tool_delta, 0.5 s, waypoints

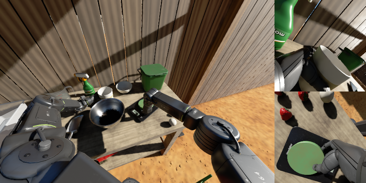R 59 530 447, -31 61 73, 23 80 -56, 37, tips 12 16 105, 17 63 105, 4 68 104, -11 68 101, -24 62 93. L -269 524 558, 98 12 13, 13 0 -99, 81, tips 12 28 93, 18 -109 90, 3 -108 93, -10 -107 91, -25 -101 75. Camera 583, 0 65 76, 100 0 0

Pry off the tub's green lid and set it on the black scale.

R499511497487500500501t500499500i500501500m500495502r500497501l501504499 L509502485t501504495i500499499m500497498r500497497l499496495
